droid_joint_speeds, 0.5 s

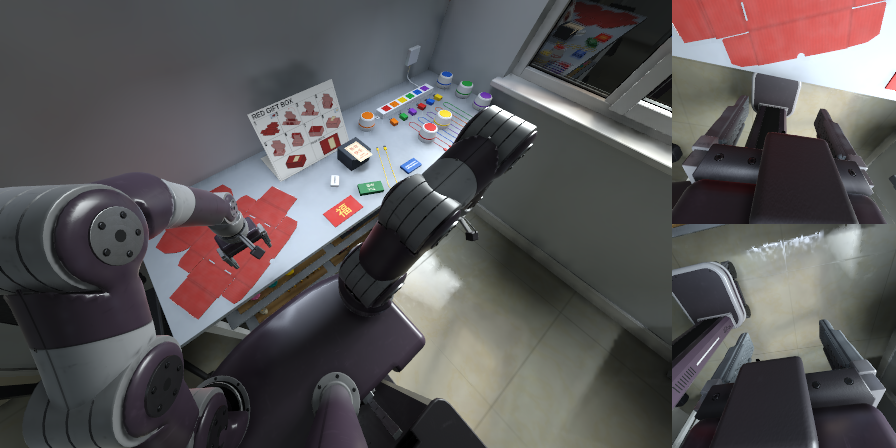R joints 89 26 36 96 0 22 -89, 68 -544 123, 0 0 -100, 0 -100 0, 94. L joints -36 25 8 115 0 32 36, 350 -19 221, 0 0 -100, 0 -100 0, 94. Torso joints 754. Base. Camera -7 -40 834, 39 -32 -86, -63 -78 0

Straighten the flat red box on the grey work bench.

[0.00, -0.02, 0.00, 0.02, 0.00, -0.01, 0.00, 0.00, 0.01, -0.01, 0.00, 0.01, 0.01, -0.01, -0.02, 0.00, 0.000, 0.006, 0.038, -0.032]
